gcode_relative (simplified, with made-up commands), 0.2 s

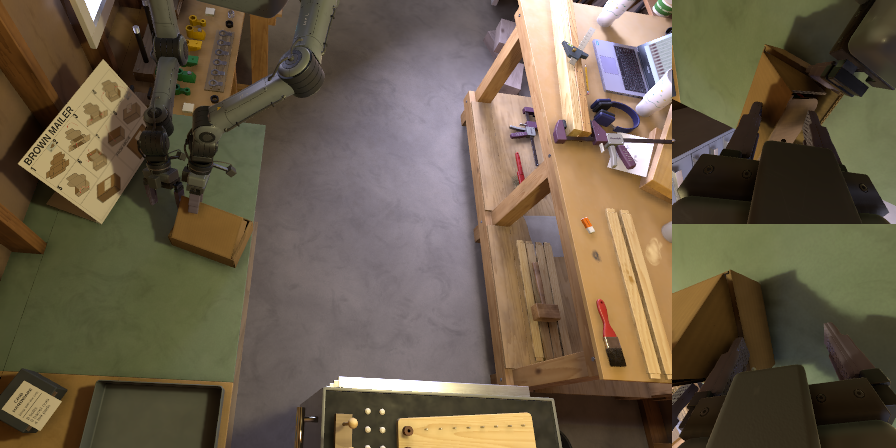R 588 -92 934, 47 17 -86, -15 -95 -27, 94. L 600 13 1007, 46 -8 -88, -88 -12 -45, 52. Base. Camera 1180 365 2238, -45 6 -89, -17 97 15

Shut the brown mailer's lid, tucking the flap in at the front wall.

T2 G91 G1 X0.0 Y0.0 Z0.0 A0.0 B0.0 C0.0 S51.4
